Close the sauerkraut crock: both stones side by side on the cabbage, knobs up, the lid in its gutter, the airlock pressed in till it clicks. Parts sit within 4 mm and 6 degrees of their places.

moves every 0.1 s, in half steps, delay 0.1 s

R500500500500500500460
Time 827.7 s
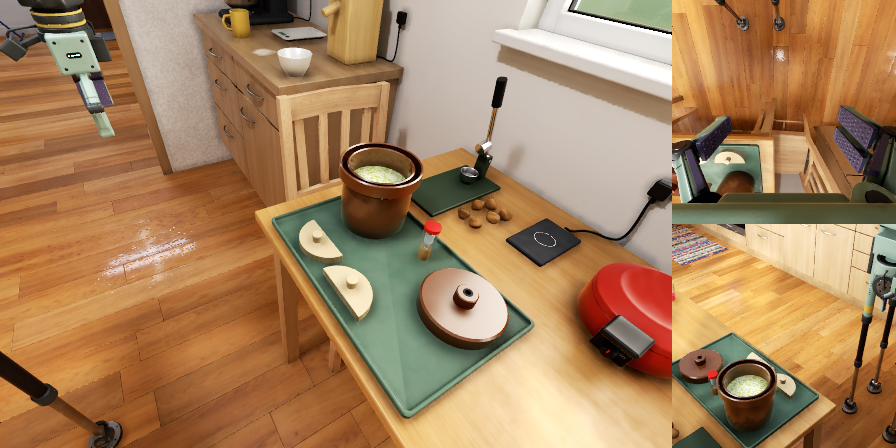C543 R401574390500600500446500584120e319549380

R513506499502510499460e502490496
R533514497505528497460e509484499
R560526495509550495460e531500526
R586536492514572492460e552524553
R602544492518584492460e568536565
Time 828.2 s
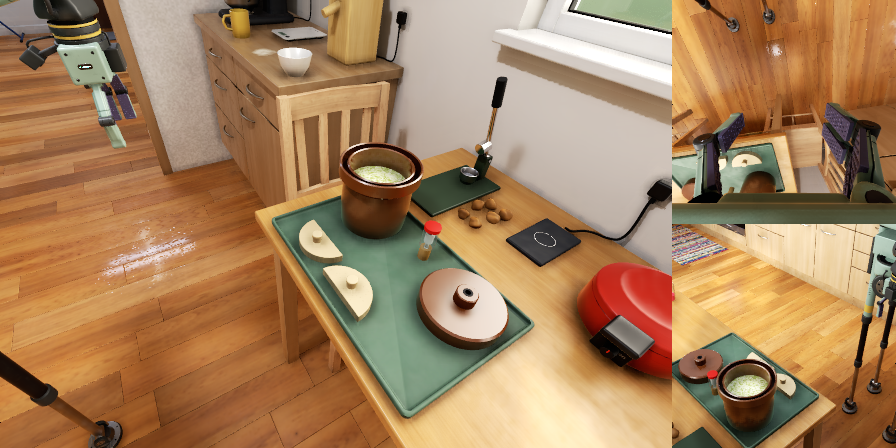C543 R410578390503600504469497595093e322548381

R608546491522590494464e577538564
R608546491523590496500e583536558
R610546490526592497500e587534551
R608546491528590500500e587528542
R608546491532590503500e587522535
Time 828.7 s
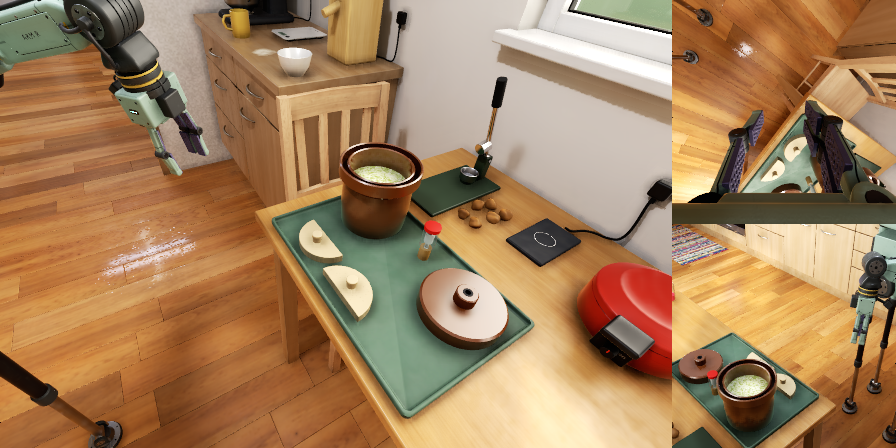C543 R437590387515598516546479586052e342556397

R610546490533588504500e589520529
R610546490534588506500e589516522
R608546491536586509500e590510515
R608546491539586512500e588504509
R606544492540582514500e589512506
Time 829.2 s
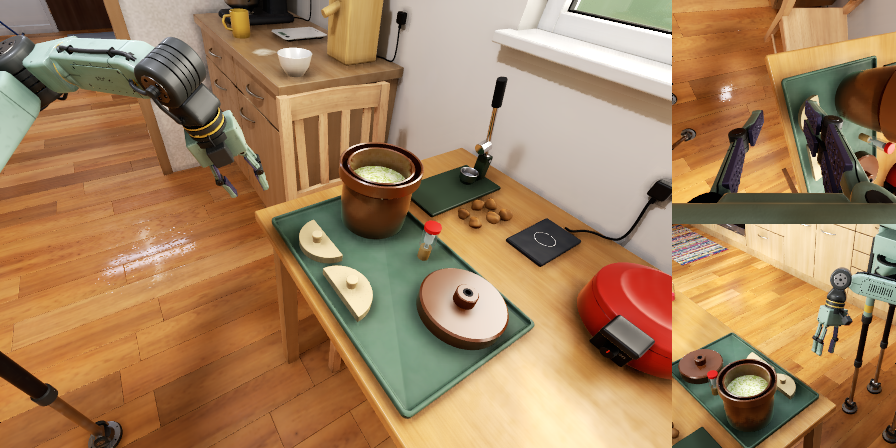C543 R465602385525592528593468520052e366560404

R606544492543582514500e589516502
R608544491544580516500
R603542491543576519500
R587536494540564516500
R562526496529544511500
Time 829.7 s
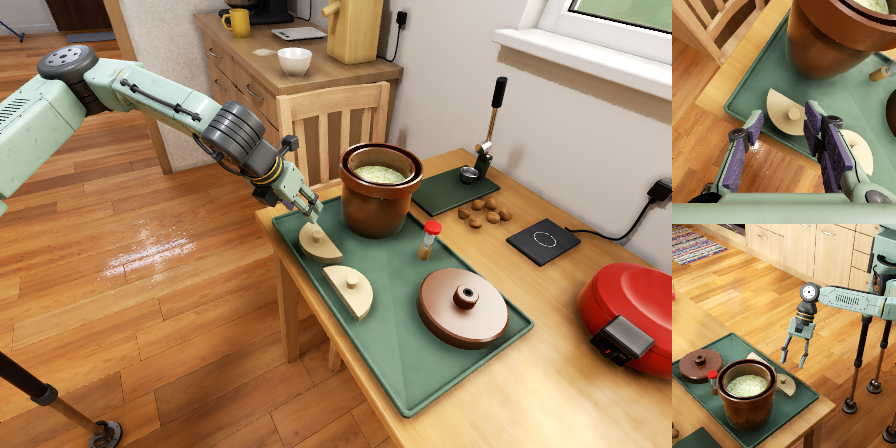C543 R492613382536584540583490446052e390562403

R536514498517526506500
hold
hold
hold
R501502502
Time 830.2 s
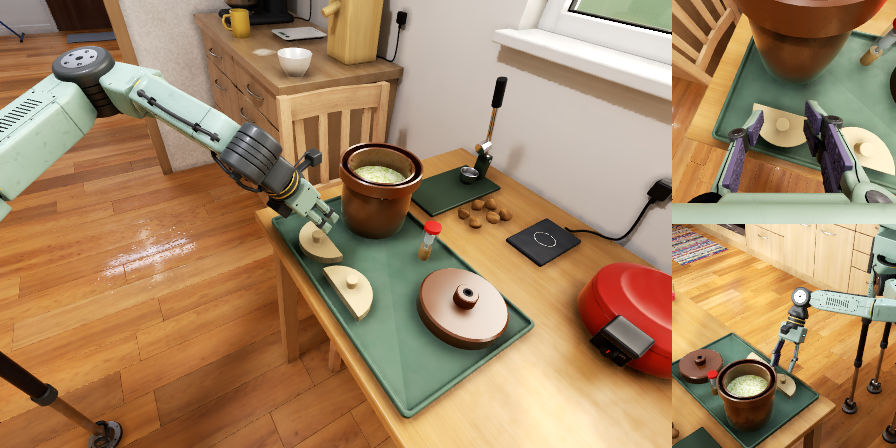C543 R498616381539582543574500433052e397561401

R501516502
R502532503500500500488
R502550503e500516504
R500556504
R499546503
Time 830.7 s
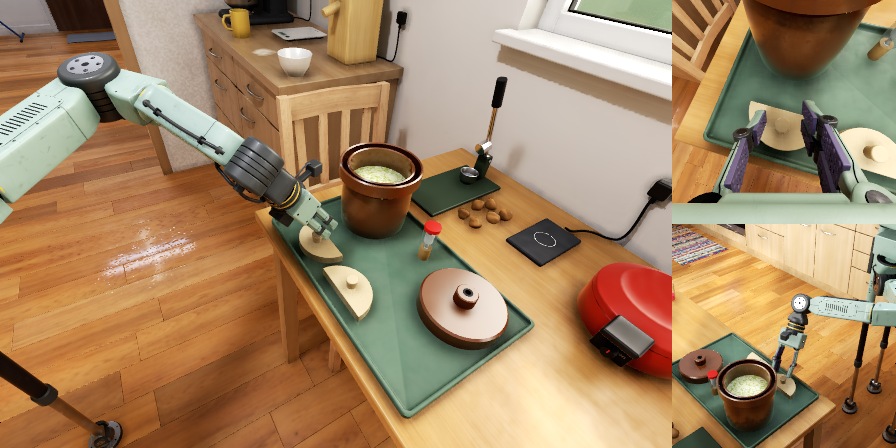C543 R499624382539582543574500433041e397564401

R500528500500500500473
R500514500
R500508500
hold
hold
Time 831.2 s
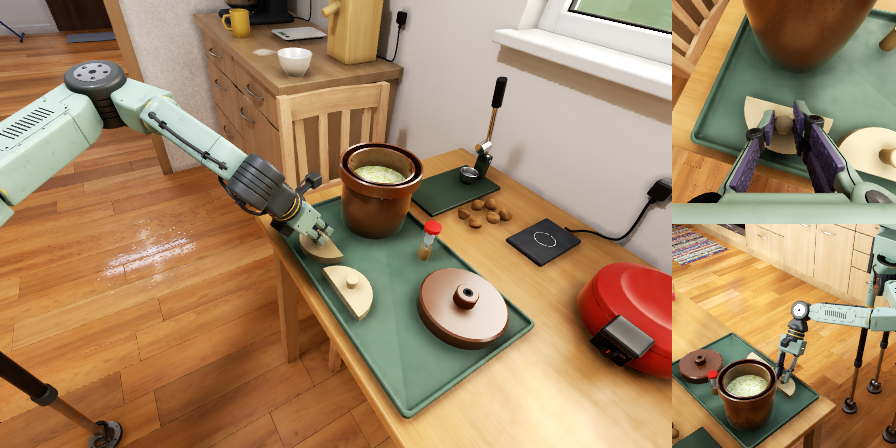C543 R499629382539581543574500433023e398567402

R498486497
R495466496
R494428494
R493396495
R495380496e487444489
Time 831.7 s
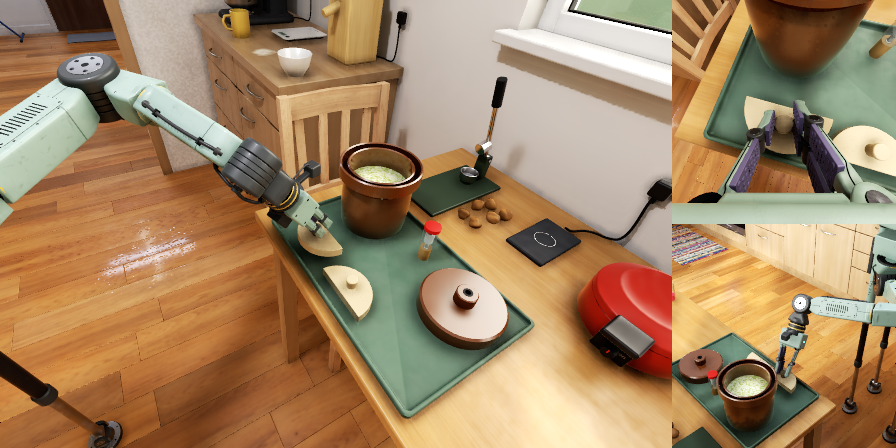C543 R498620381539582543574500432023e397564402

R501376502e489440485
R513380511e500450484
R525384520e519482489
R544402537
R564420551
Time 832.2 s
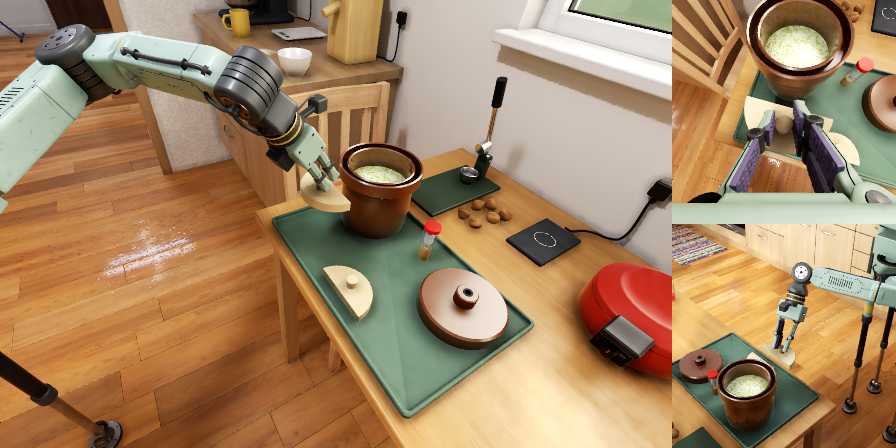C543 R501590384539582542574500432023e396553398

R580448562502502499500
R589472569
R590494571e560510476
R579506560e556512477
R554510541e538514485
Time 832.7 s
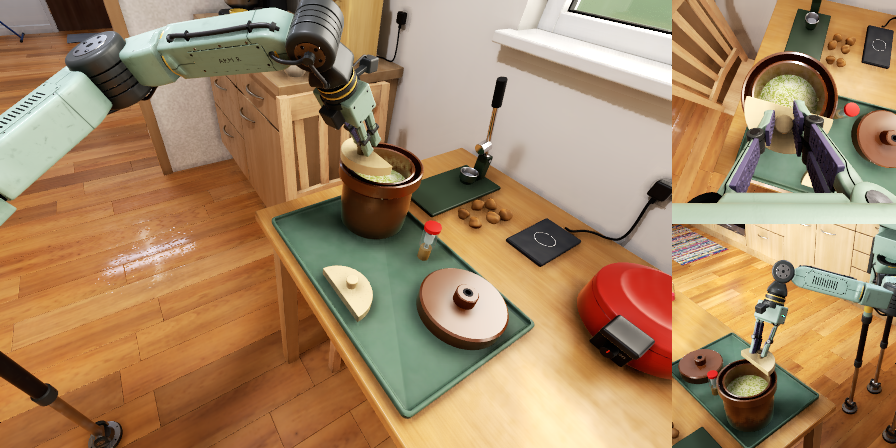C543 R522581400538582542573500432023e411553393

R529514522e518512494
R510512510e503508501
Re497502502
hold
R499498498
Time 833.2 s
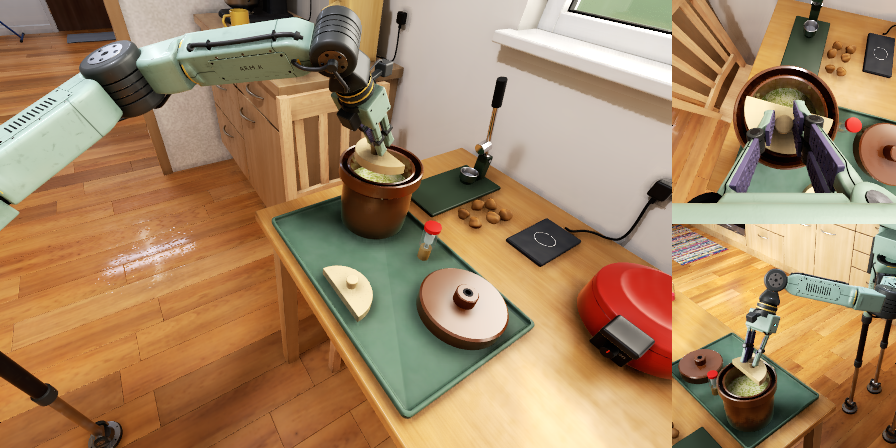C543 R527584405539582542573500432023e416556391

hold
R500506500
R500514500
R500530500
R498544501
R498552501
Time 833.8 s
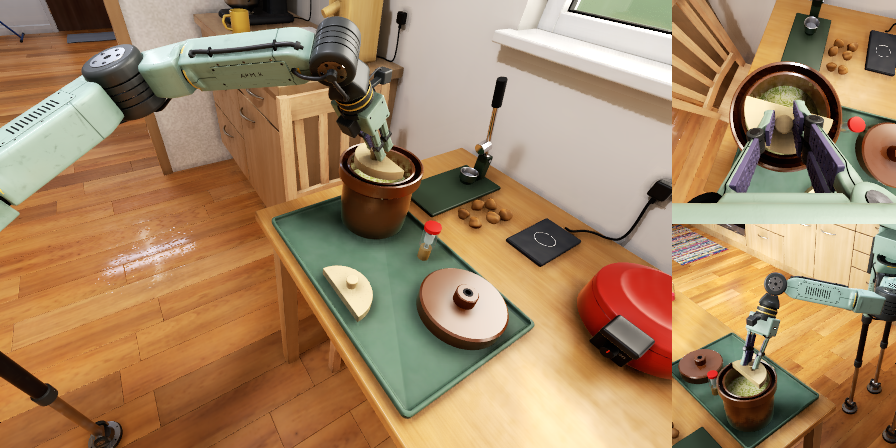C543 R528588405539581543573500432023e416557392

R499556498500502500500e494522510
R502560496e497520506
R504566495
R509538495
R501512495
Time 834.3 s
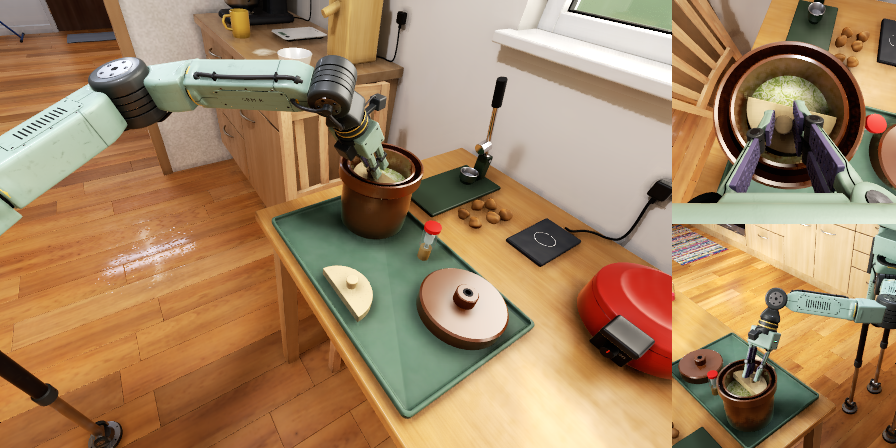C543 R527599405539581544573502432022e415563394

R501510495
hold
hold
R501500497498500504500
R499490498500502507500
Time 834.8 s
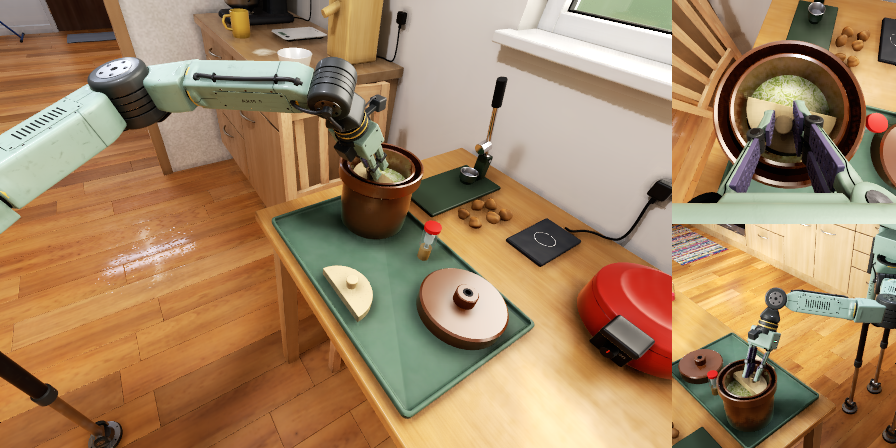C543 R527599405539581544573502432022e415563394

R500486500500502512500
R497484499500502512500
R497488499500502512500
R497494499502502511500
hold
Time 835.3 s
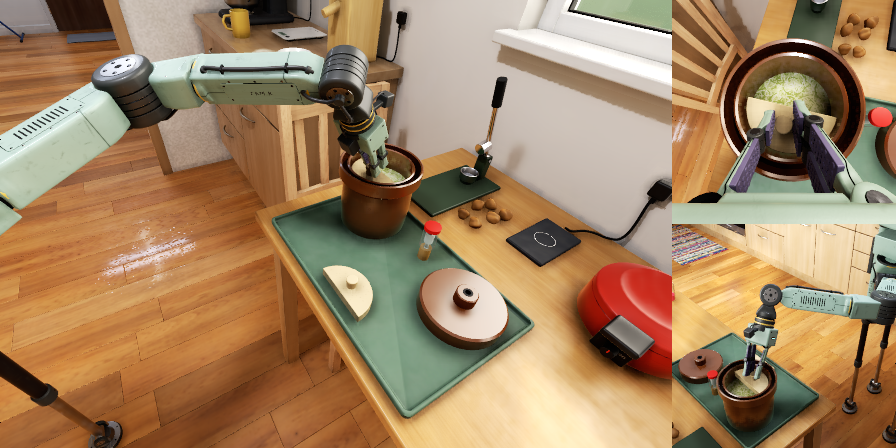C543 R527597405532585543571509430022e419561391

hold
hold
R499502498
R499506498
R499510498
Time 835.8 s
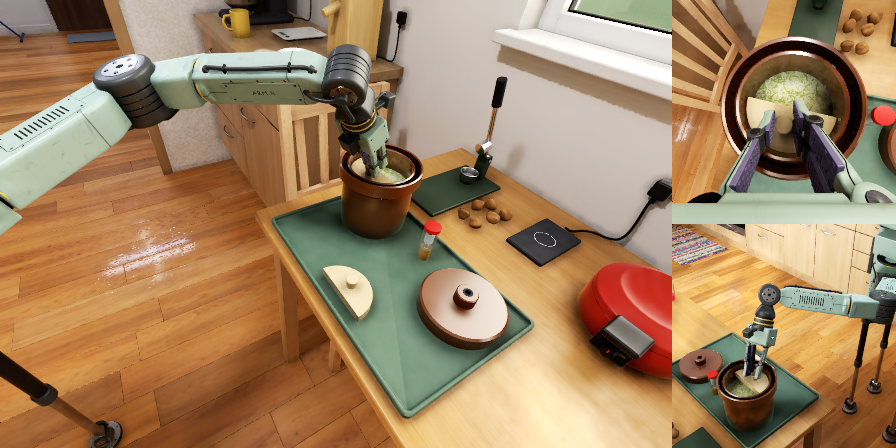C543 R527597405530585543571510430022e420560391

R497510499
R497508499
R497504499
hold
hold
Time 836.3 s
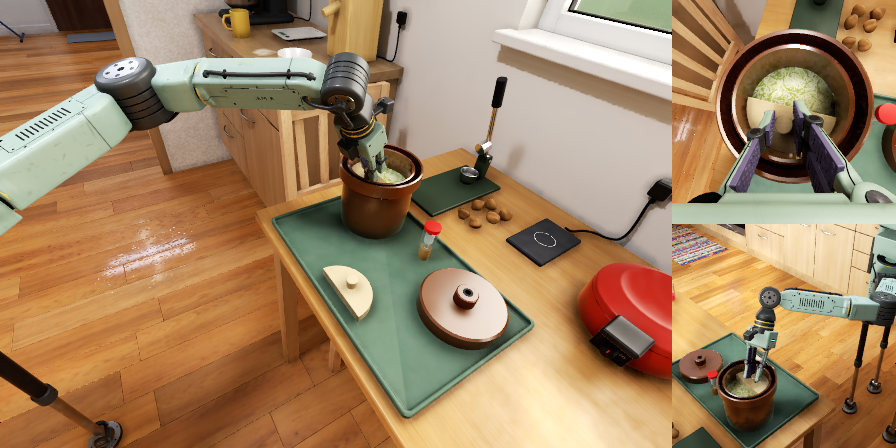C543 R526600405530585543571510430022e419562391

R500498500
hold
R500500500500500500511
hold
hold
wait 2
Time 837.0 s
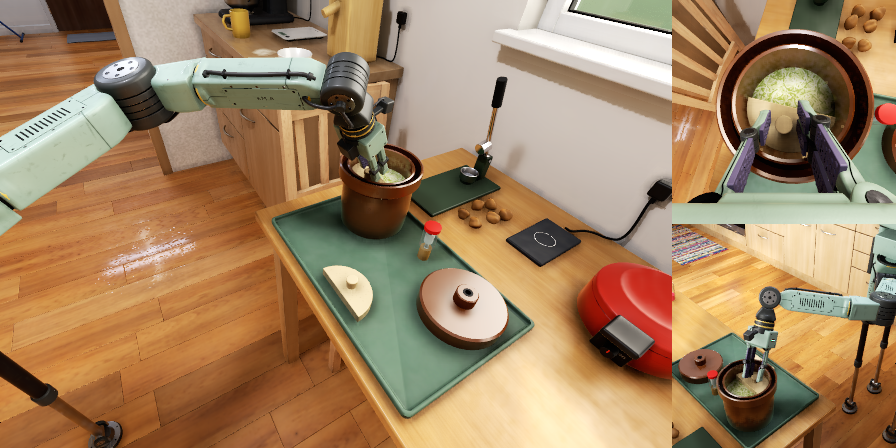C543 R526600405530585543571510430034e419562391

hold
R500480500500500500518
R500460496500502500500e500476493
R495440468499508498500e492464493
R490440434498514497500
R485470402497520495500
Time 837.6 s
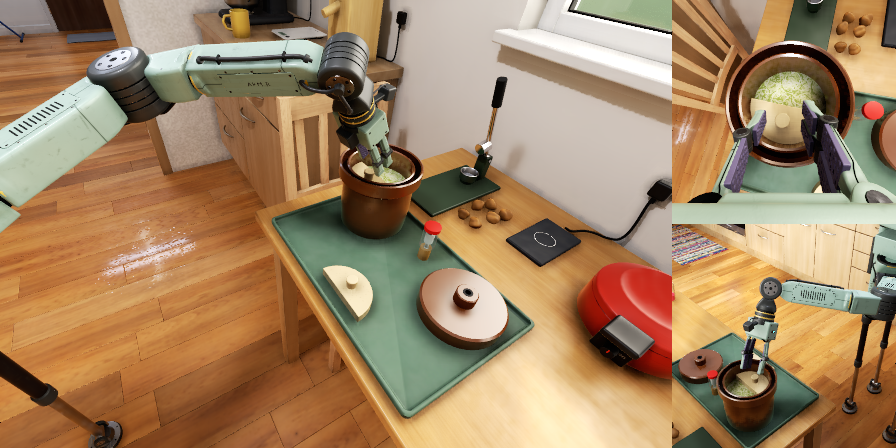C543 R526591401533585542568509428050e419558390

R480512387496522493500
R479538373496526493500e478516518
R479542373495526491500e483516515
R479552376497526490500
R480562387498524492500
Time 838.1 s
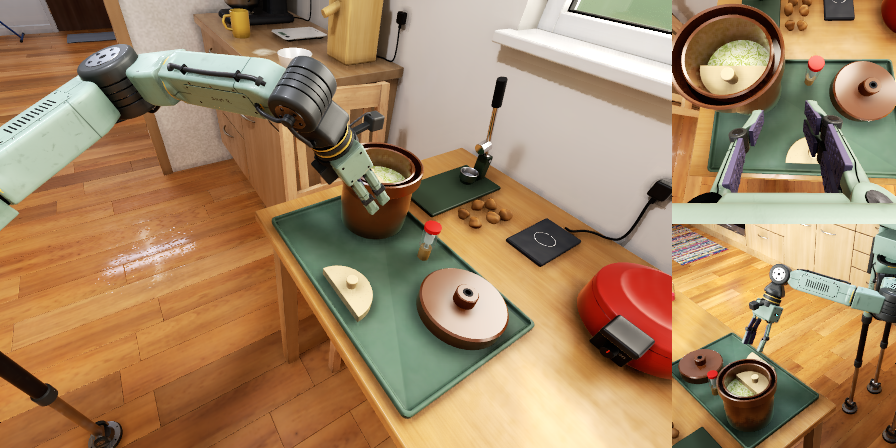C543 R521595371546583531552503415052e414558393

R484580405499520494500
R489586430497514495500
R494574457498508497500
R496548481
R500522496500502500500
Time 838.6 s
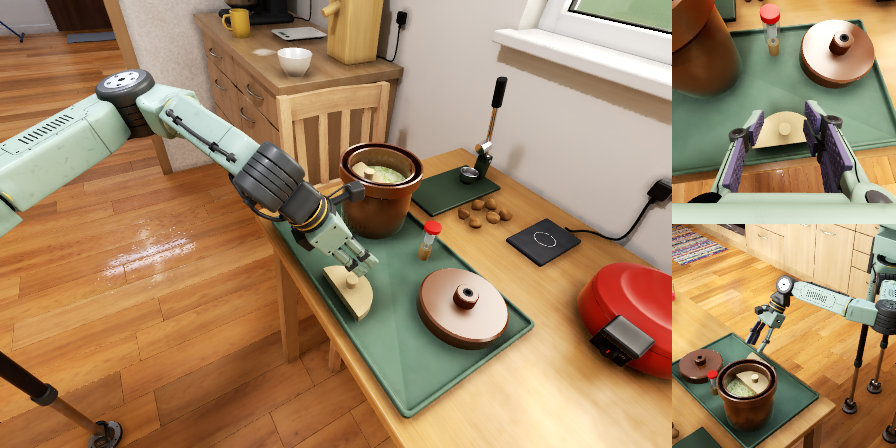C543 R517614352554580525541500409052e415568395

hold
hold
hold
R500516500e498500501
R500534500500500500488
R500552500
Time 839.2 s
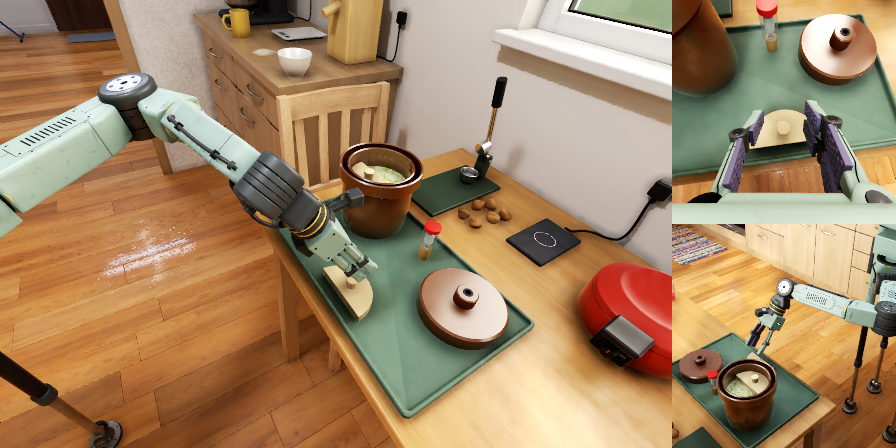C543 R517616352554580524540500408052e415569395

R499560498
R499548498
R500530500500500500474
R500512500
R500508500
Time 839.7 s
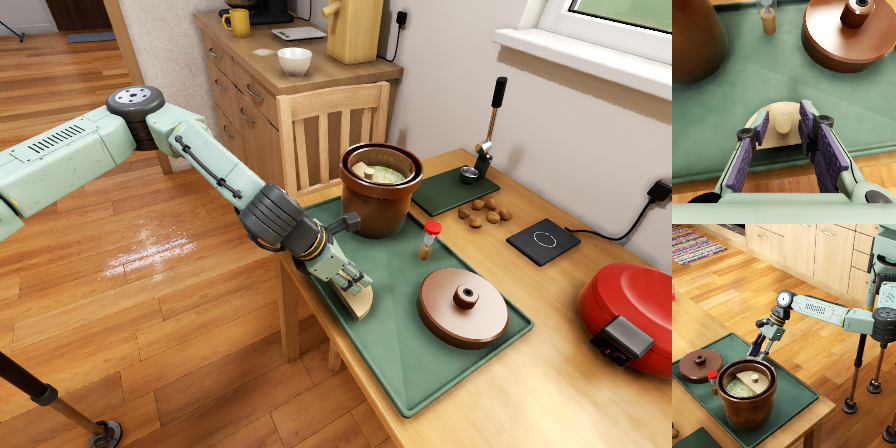C543 R517628351554580524540500409036e416575396

hold
hold
R500484500
R500458500
R501414502
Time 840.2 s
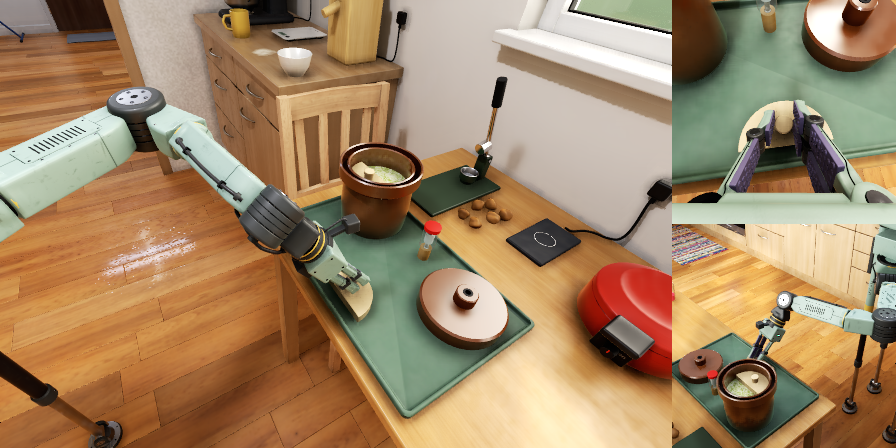C543 R517628351554581524540500409023e416575396

R499384503e493442495
R502366508e492432491
R507366519e491436489
R513376539e488446491
R521386560e487458494
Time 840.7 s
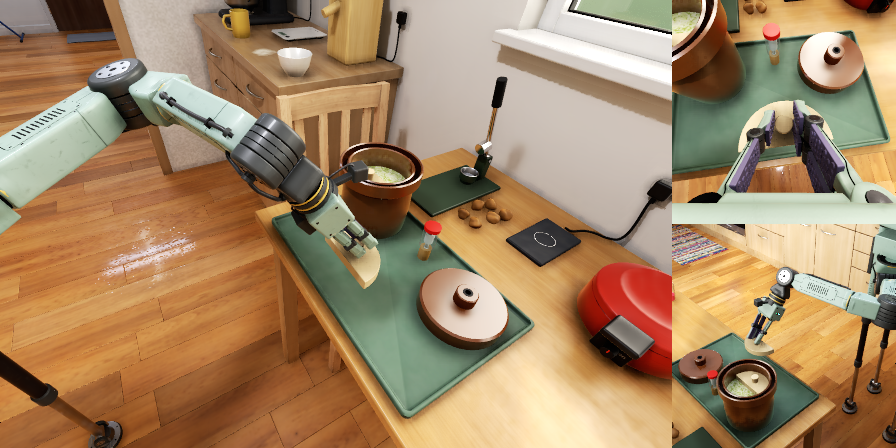C543 R518601353554581524540500408023e414562394

R530408584e489474497
R537432603e493488500
R542460617e497502502
R543482621e504512502
R543502621e510520501
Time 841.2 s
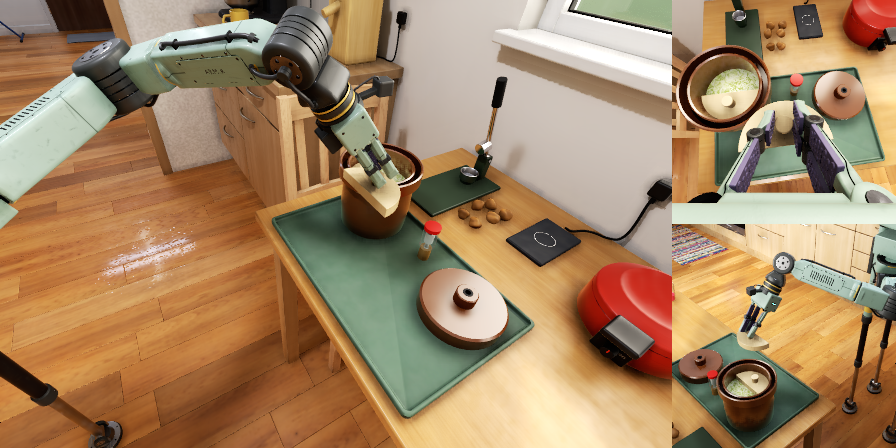C543 R526580376554581523540500408023e412556393

R543512621e515520498
R542516619502502499500
R536514606
R528510581
R519506549
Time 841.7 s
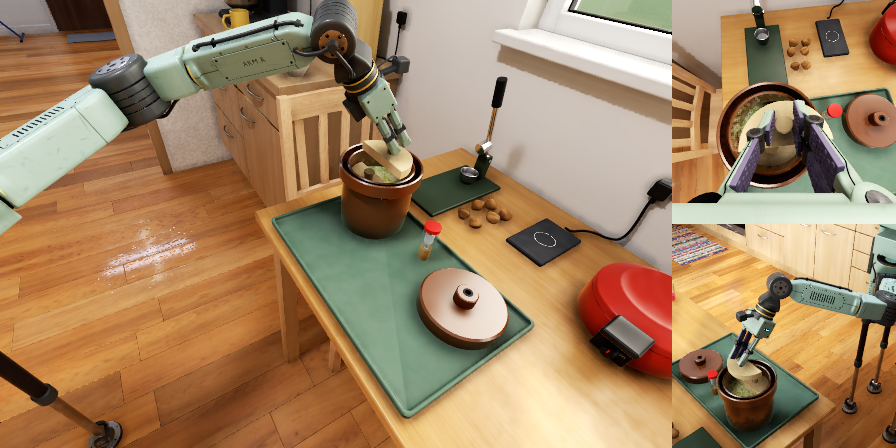C543 R537582406554581523539500408023e418561392

R509502520
hold
hold
hold
R498504501500498500500
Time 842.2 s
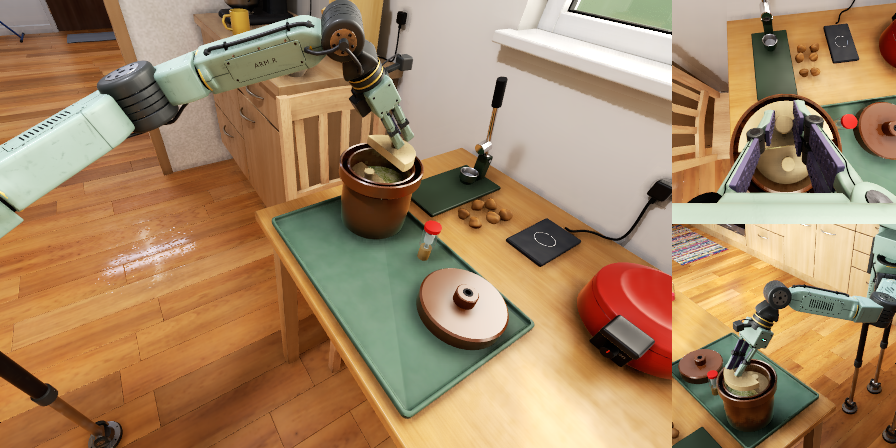C543 R539583413554581523539500408023e420563391

R498514501500496500500
R498530501500496500500
R498544501e490518510
R499552498e488520511
R500550500
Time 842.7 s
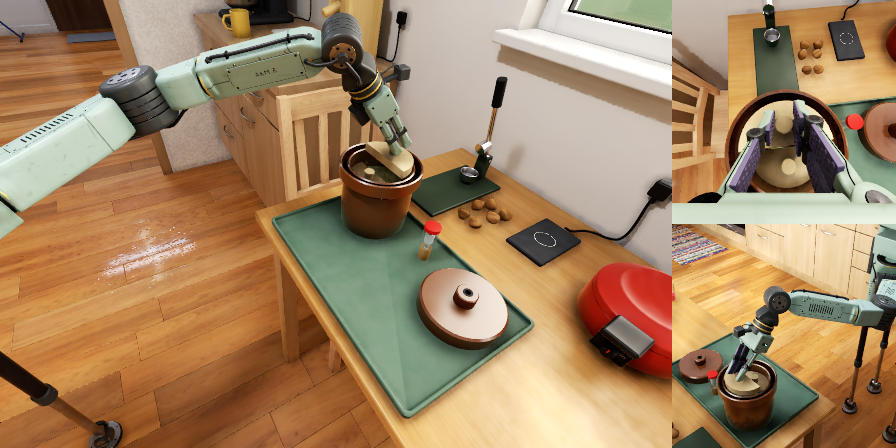C543 R539589413554581525541500409023e419565392

R499542498
R497532499
R499520498
R500508500
R500502500
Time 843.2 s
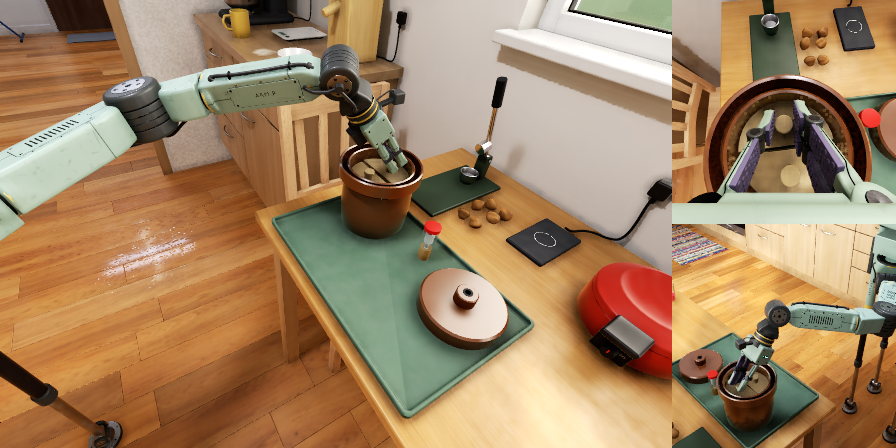C543 R539600413554581525541500409023e418570394

hold
hold
R500500500500498500511
hold
R500500500500500500500
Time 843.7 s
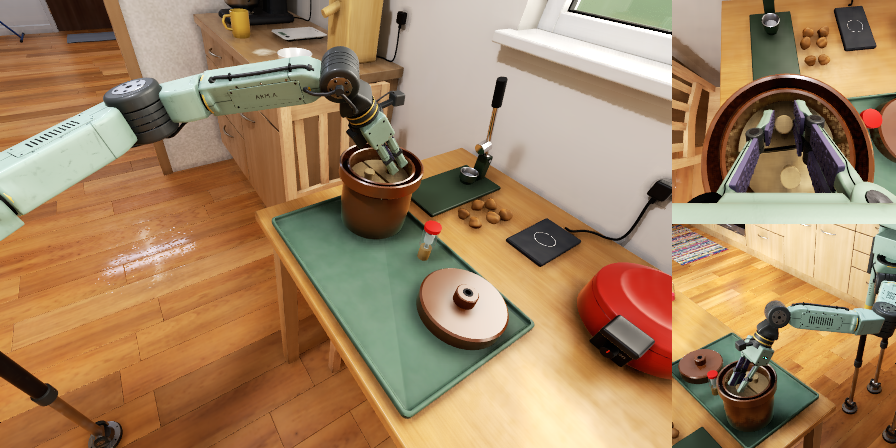C543 R539600413554581525542500409027e418570394

R500502500
hold
hold
hold
R500482500
R501464495
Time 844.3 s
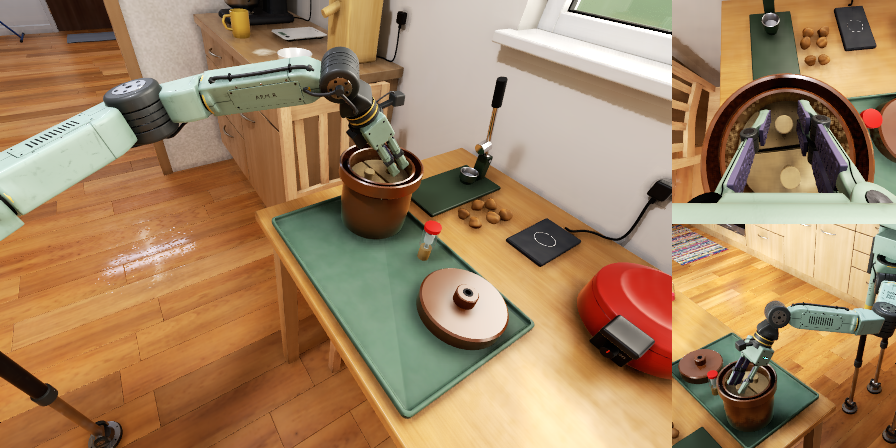C543 R539600413554581525542500409034e418571394

R514450469500502500500
R530452436500502500500e531468473
R543468408501504497500e540474470
R549488393502506499536e544484465
R553500388500506500500e550492459
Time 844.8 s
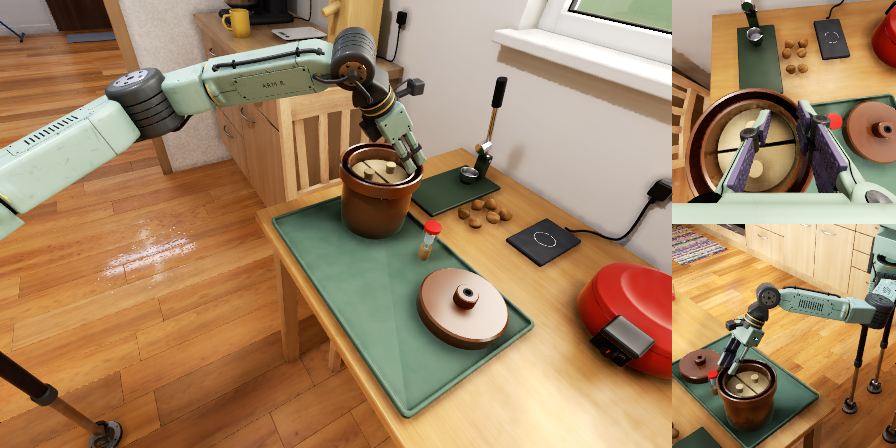C543 R545590399555580524540500408034e423565389

R555500384499506498500e554494454
R554500386501506497500e555496452
R552502387501506497500e555498447
R553510384501506497500e555500443
R554518386501506497500e554504438
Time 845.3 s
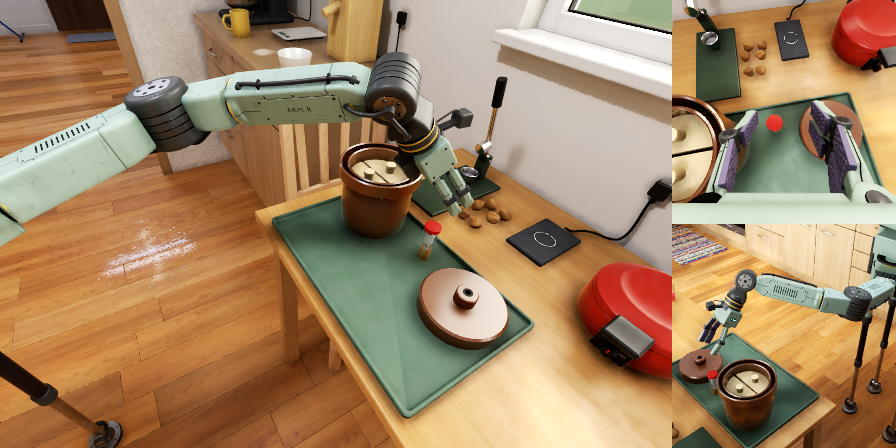C543 R559590369557579521535500406070e437563377

R550536395501506497500e550516443
R545554402501506497500e546528448
R535574429e532532463
R524586449
R512568477500502500500
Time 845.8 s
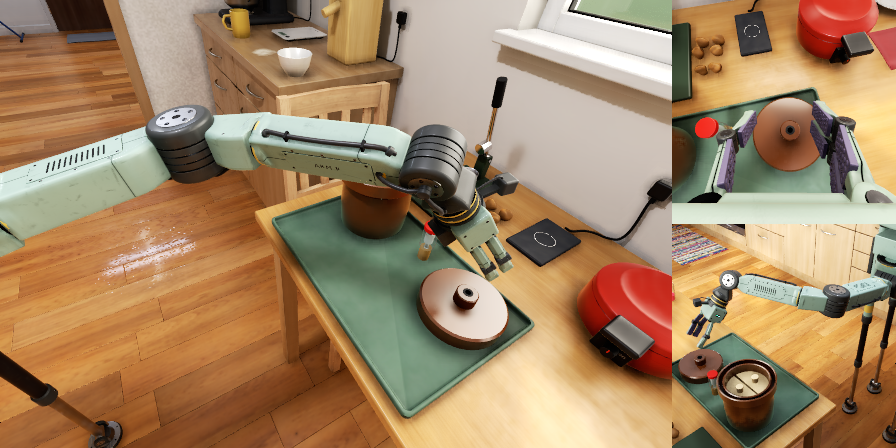C543 R570604345559578520531500405070e449568363

R503546489
R500520500
hold
R500500500
hold
R500502500
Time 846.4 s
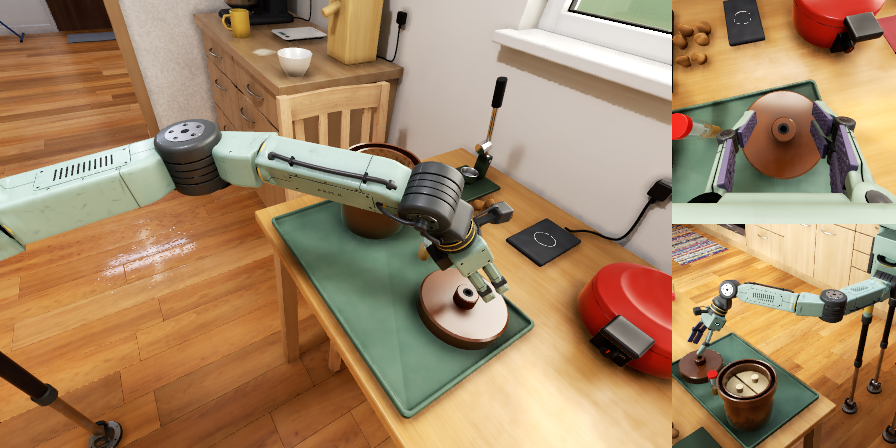C543 R571612343559578519530500405070e451573362

R500516500
R500534500500500500488
R500552500
R500558500
R500546500
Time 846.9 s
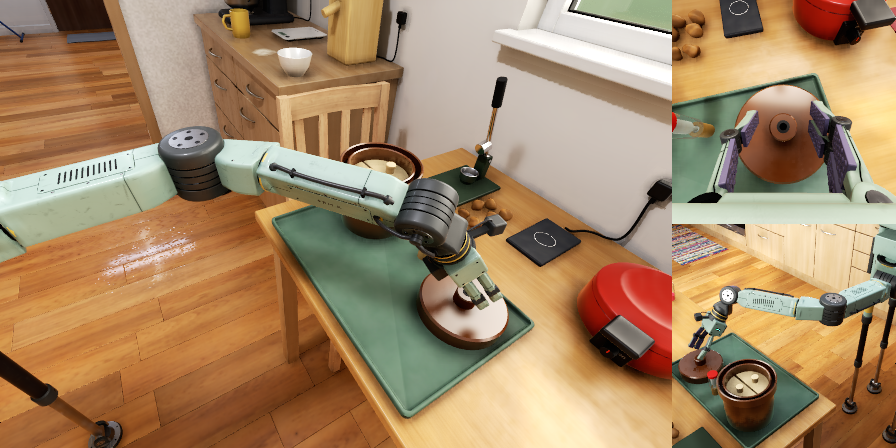C543 R571620343559579519530500405061e451576363

R500528500500500500473
R500514500
R500508500
hold
R499502498
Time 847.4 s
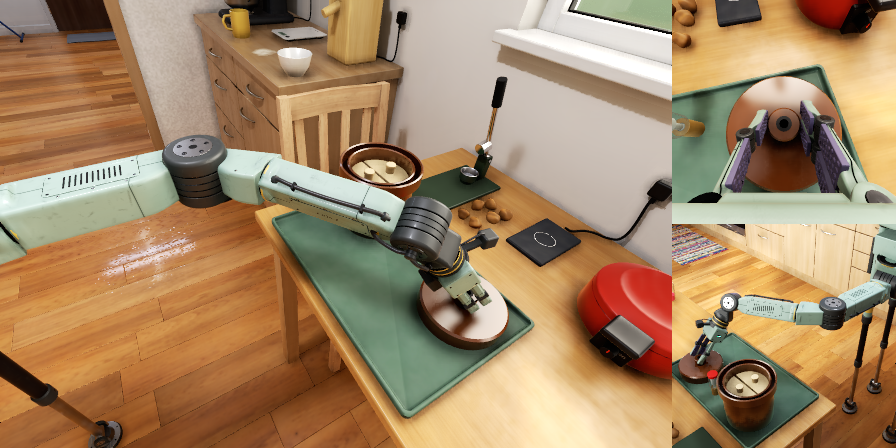C543 R571625343559578519530500405040e451580363

hold
hold
R499484498
R499462498e499474498
R499424503e499460498
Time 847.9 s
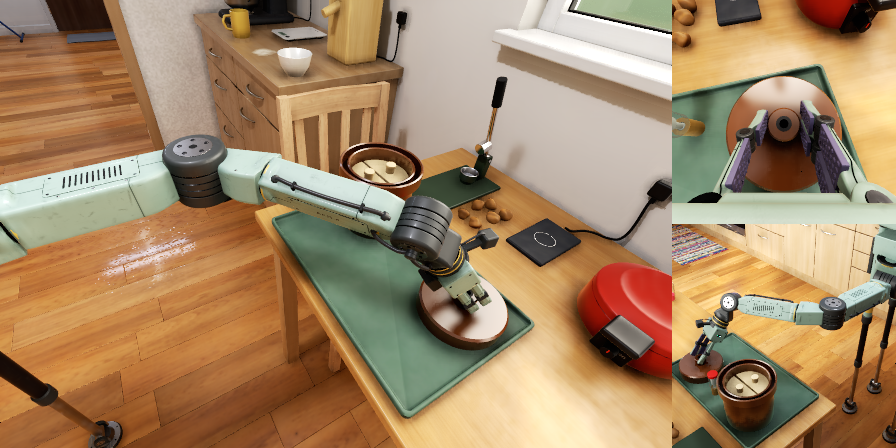C543 R571625343559579519530500405040e451580363

R496392505e495446496
R491384512499498498500e493444500
R487384521e489444502
R479390535502496499500
R472398547502496499500
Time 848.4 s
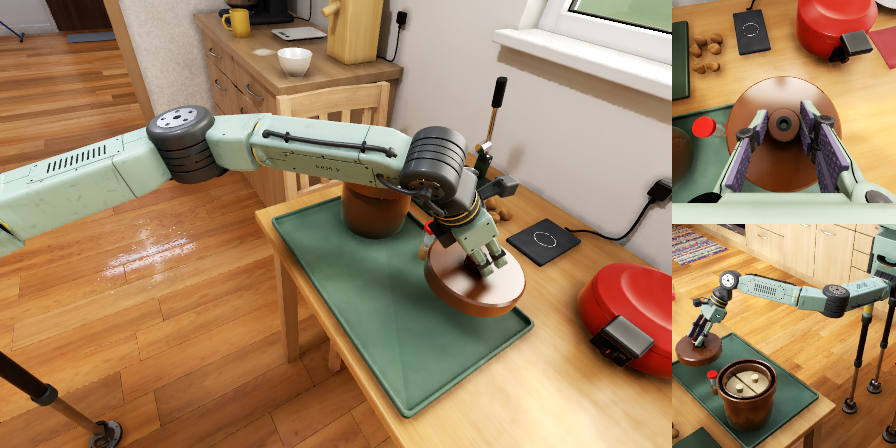C543 R569599346559579519531500405040e449568363

R463414561500494500500
R456428572500492500500
R451440584500492500500e457472546
R447454588500492500500e447476552
R442470596500490500500e444484555
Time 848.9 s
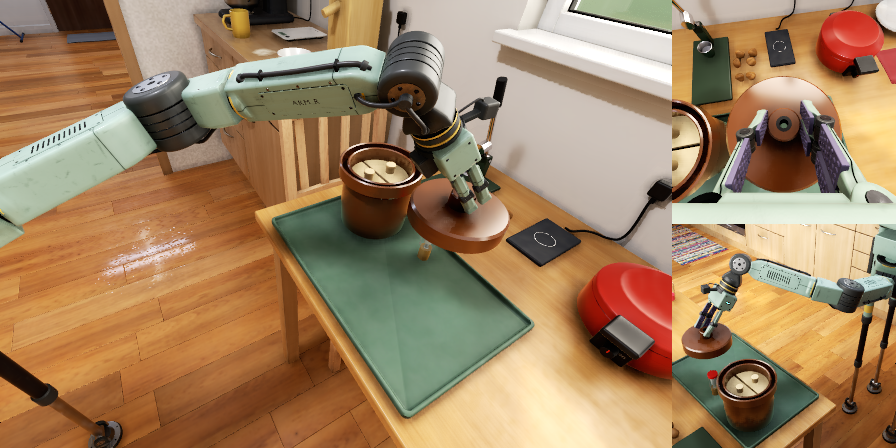C543 R559580364557579522536500407040e441559371

R443482593500490500500e445494553
R442486596500490500500e446498550
R442488596500490500500e444500547
R442490596500490500500e443500542
R442490596502492499500e442500540
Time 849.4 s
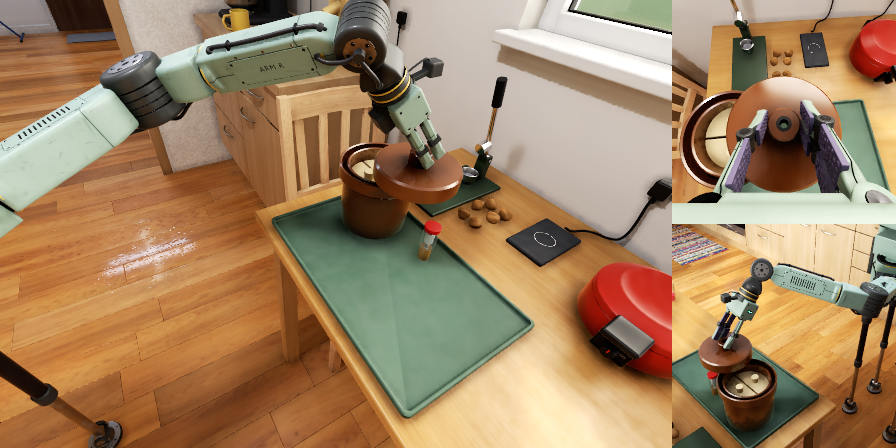C543 R545576388555579527544500410040e427557384

R445498592502492499500e449504536
R451506579500492500500e451508531
R467516554500494500500
R481518527
R494512506
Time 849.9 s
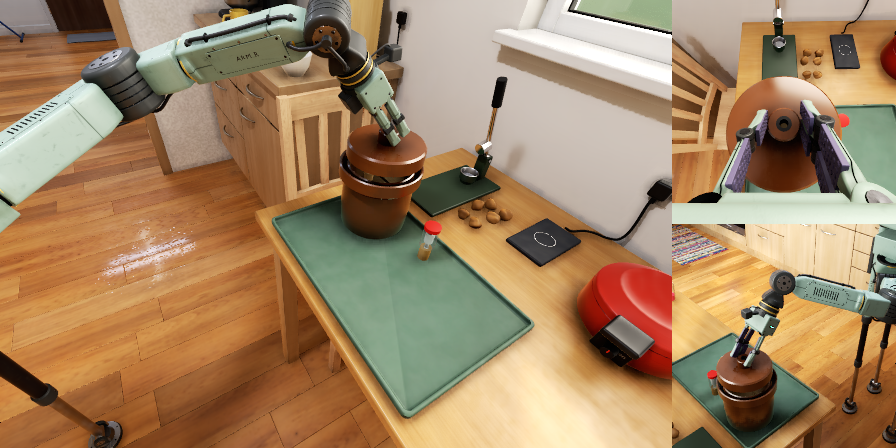C543 R533579408554578531550500413040e414559393

R498502501
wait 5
R497494499
hold
hold
hold
